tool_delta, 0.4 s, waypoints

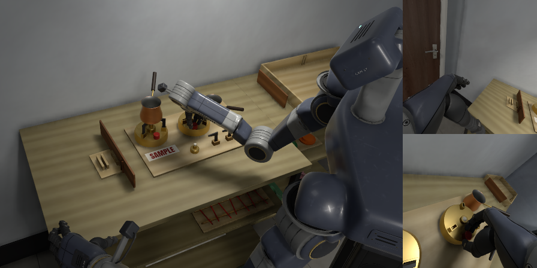R 51 986 1160, 0 100 0, 56 0 83, 21, tips 15 28 124, 24 64 126, 6 65 126, -10 41 62, -21 40 55. L -189 784 525, -4 62 78, 97 20 -11, 96, tips 15 12 123, 21 -106 124, 4 -106 125, -13 -107 122, -28 -104 102. Base. Camera 1052, 5 67 74, 100 -8 0

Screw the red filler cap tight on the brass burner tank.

R500502493501499414505t501498500i500504500m501502499r500500502l500500502 L500501499500500500500 B500500500
